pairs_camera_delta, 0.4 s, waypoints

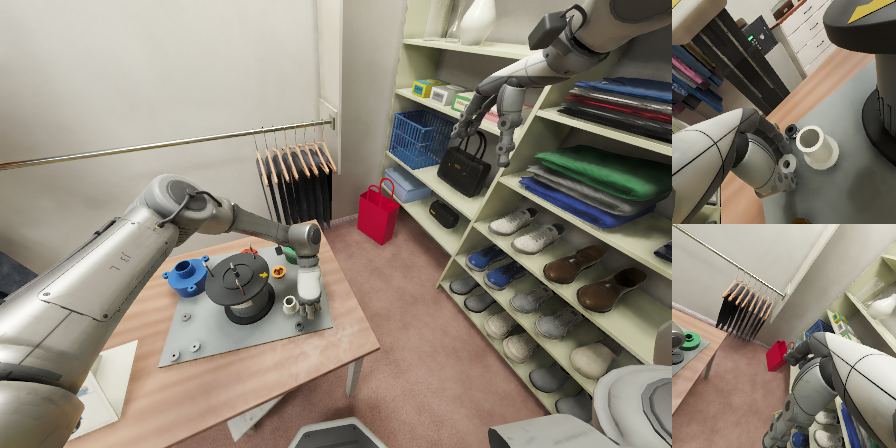R 260 -146 410, 0 73 68, -13 -67 73, 104, tips 9 -10 133, 25 112 135, 7 113 135, -11 113 131. L -88 262 707, 1 75 66, -13 -65 75, 27, tips 15 -29 134, 26 -71 135, 7 -72 135, -11 -44 72. Base. Camera 699, 0 -73 -68

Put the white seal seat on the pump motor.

R: position x=+0 y=+0 z=+0 | L: position x=-1 y=-34 z=-31 grip=-16 thumb thumb_x=+1 thumb_y=-13 thumb_z=-3 index index_x=-1 index_y=+5 index_z=-1 middle middle_x=+0 middle_y=+6 middle_z=-2 ring ring_x=+0 ring_y=+0 ring_z=-5 | base forward=+0 left=+0 turn_left=+0.0
